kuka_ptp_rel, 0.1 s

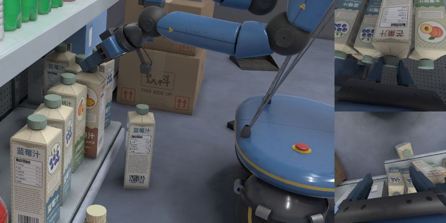R joints -13 18 96 0 -114 13, 520 -116 449, 0 0 -100, 0 100 0, 94. L joints -14 11 80 2 -41 -3, 654 64 387, 73 -21 -64, 28 96 0, 35. Torso joints 248. Camera 341 1269 781, 7 -92 -38, -99 -12 11

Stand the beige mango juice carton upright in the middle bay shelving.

L: PTP_REL {A1 0.25, A2 1.42, A3 -2.41, A4 0.35, A5 0.98, A6 -0.46}
L: GRIP(0.7)
